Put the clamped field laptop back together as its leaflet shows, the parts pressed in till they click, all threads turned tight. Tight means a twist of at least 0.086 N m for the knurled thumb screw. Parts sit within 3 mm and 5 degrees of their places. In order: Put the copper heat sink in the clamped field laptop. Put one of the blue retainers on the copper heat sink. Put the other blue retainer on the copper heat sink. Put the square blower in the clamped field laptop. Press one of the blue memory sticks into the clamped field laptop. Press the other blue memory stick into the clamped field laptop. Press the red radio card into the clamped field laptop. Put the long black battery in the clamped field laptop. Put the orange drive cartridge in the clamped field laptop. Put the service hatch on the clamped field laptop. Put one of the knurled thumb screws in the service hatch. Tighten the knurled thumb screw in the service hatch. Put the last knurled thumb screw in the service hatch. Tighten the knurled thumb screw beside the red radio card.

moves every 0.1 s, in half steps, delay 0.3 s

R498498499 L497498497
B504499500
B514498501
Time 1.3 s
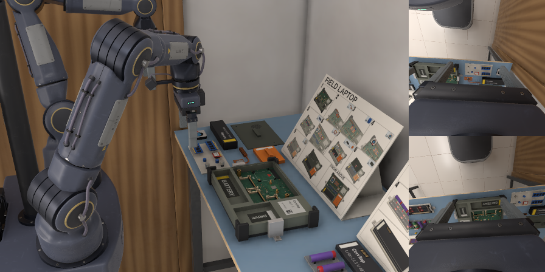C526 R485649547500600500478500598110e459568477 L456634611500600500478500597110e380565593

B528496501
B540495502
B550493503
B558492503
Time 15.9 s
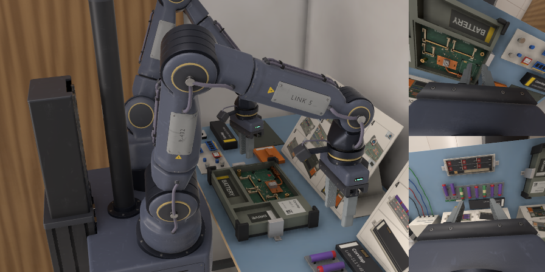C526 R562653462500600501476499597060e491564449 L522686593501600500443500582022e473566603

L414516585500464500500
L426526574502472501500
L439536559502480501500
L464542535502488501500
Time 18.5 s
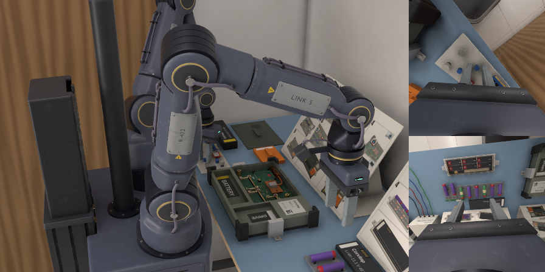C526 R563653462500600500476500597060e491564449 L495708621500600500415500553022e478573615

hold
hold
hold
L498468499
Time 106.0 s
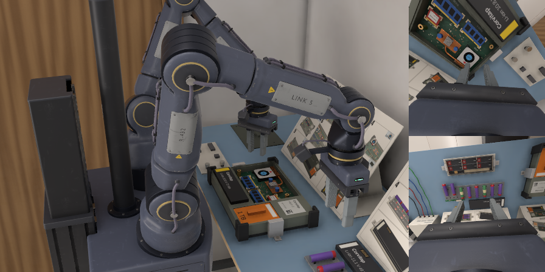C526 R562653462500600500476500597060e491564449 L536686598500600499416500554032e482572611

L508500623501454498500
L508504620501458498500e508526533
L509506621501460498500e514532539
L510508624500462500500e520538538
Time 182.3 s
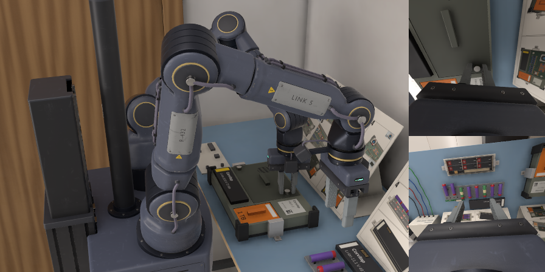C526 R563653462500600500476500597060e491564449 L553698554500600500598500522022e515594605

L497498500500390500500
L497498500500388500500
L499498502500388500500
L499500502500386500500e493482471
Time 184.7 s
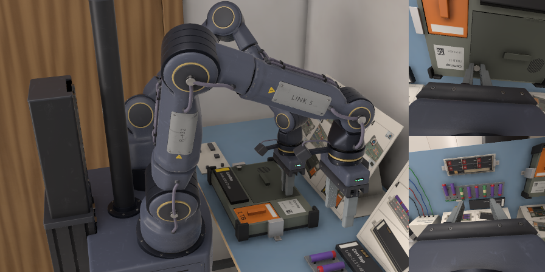C526 R563653462500600501476499597060e491564449 L553698554500600500495500600014e513587596

L499500502500616500500
L497500500500616500500e508530533
L497500500500616500500
L497500500500618500500
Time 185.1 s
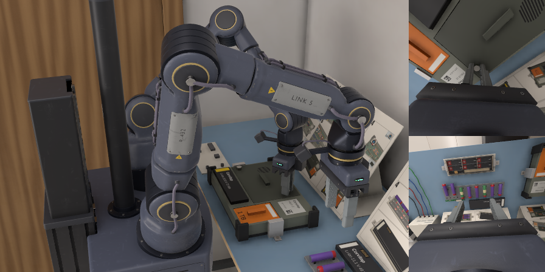C526 R563653462500600501476499597060e491564449 L553698554500600500573500569014e515592603

L497500500500618500500
L497500500499610502500
L497500500499572502500
L497500500500528500500
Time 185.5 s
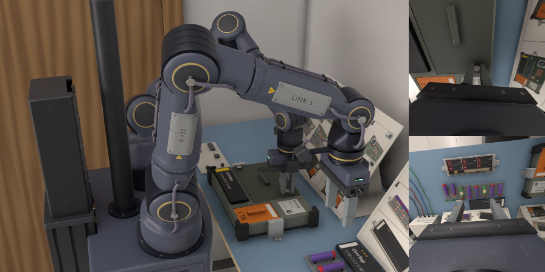C526 R563653462500600501476500597060e491564449 L553698554500600501598500480014e516598609

hold
hold
L497500500500530500500e504514511
L497500500500562500500
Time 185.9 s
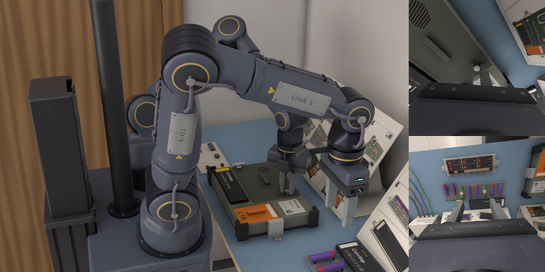C526 R563653462500600500476500597060e491564449 L553698554500600500586500450014e516600610

L496500502499574502500
L496500502500572500500
L496500502500546500500
hold
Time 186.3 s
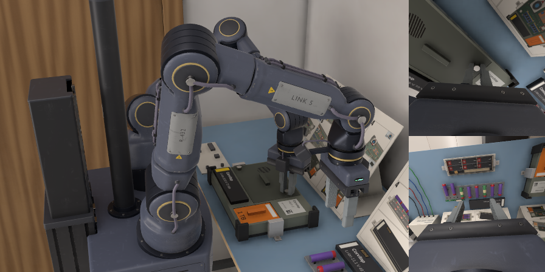C526 R563653462500600500476500597060e491564449 L553698554500600500569500427014e517603613

hold
L497500503500500500500
hold
hold
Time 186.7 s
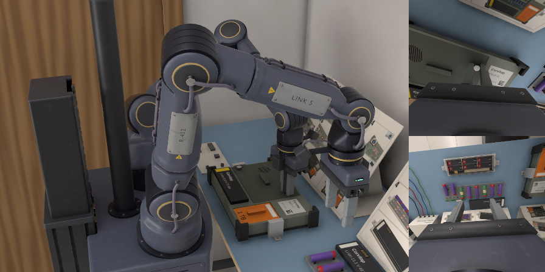C526 R563653462500600500476500597060e491564449 L553698554500600500546500411014e517604614

L497500503500498500510
L497500503500498500508
hold
hold
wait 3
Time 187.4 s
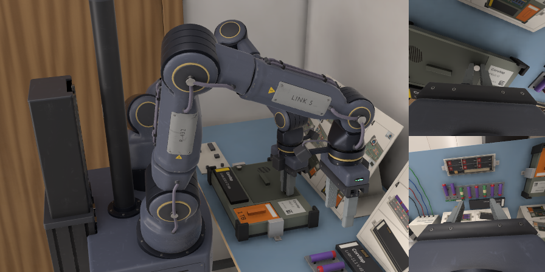C526 R563653462500600500476500597060e491564449 L553698554500600500546500411023e517604614

L498498499
hold
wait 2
L495472506500500500540
L487446515500500500540
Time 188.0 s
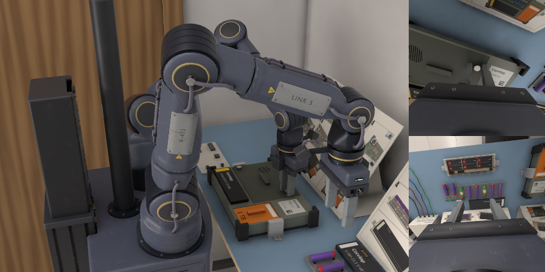C526 R563653462500600500476500597060e491564449 L553698554500600500547500412022e517604614

L472432536500500500540e449460532
L456436560500500500540e428458547
L444438578e408452553
L437442586
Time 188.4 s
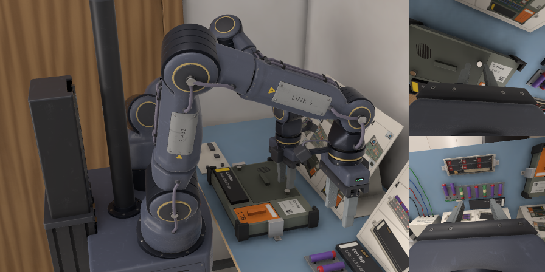C526 R563653462500600501476499597060e491564449 L550689557500600500547500412045e511598617

L436446590
L435450589
L442458577
L451466566
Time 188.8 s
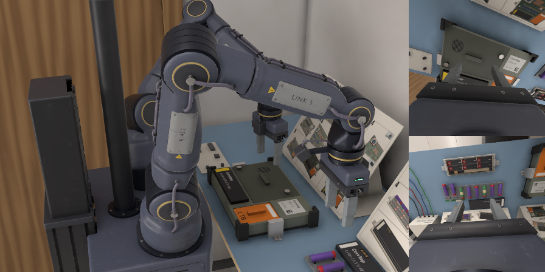C526 R562653462500600501476499597060e491564449 L538677575501600500547500412070e488587627

L460474556
L469480539
L482488521
hold
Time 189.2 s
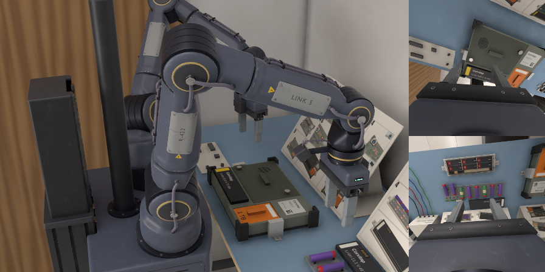C526 R562653462500600500476500597060e491564449 L528669590500600500547500412070e467578627

hold
hold
hold
hold
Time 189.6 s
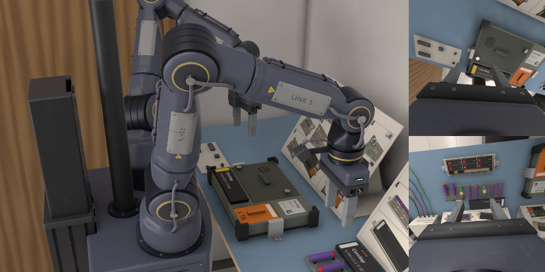C526 R563653462500600500476500597060e491564449 L526668593500600500547500412070e463576626

hold
hold
hold
hold
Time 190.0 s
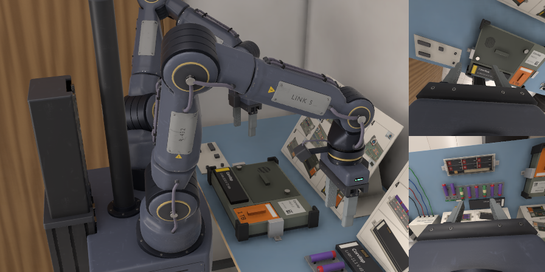C526 R562653462500600500476500597060e491564449 L526668593500600500547500412070e463576626

hold
hold
hold
hold
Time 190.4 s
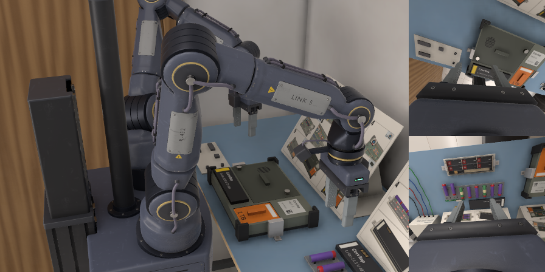C526 R563653462500600500476500597060e491564449 L526668593500600500547500412070e463576626

done
